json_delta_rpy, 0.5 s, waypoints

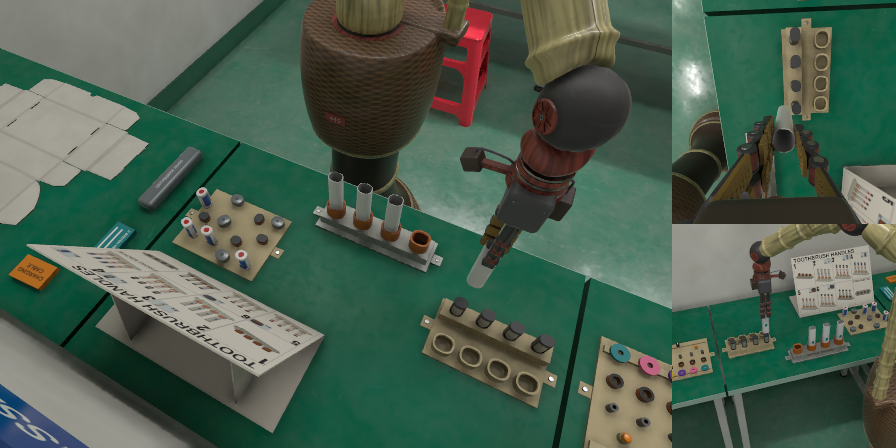R 506 472 234, 0 1 -100, 100 5 0, 24. Base. Camera 895 424 787, -47 -29 -84, -50 86 -2

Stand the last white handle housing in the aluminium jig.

{"arm": {"position": {"x": -65.8, "y": -117.2, "z": -15.2}, "rotation": {"roll": -0.1, "pitch": 0.6, "yaw": 0.0}, "grip": 0.09}, "base": {"forward": 0.1, "left": 0.1, "turn_left": 0.0}}
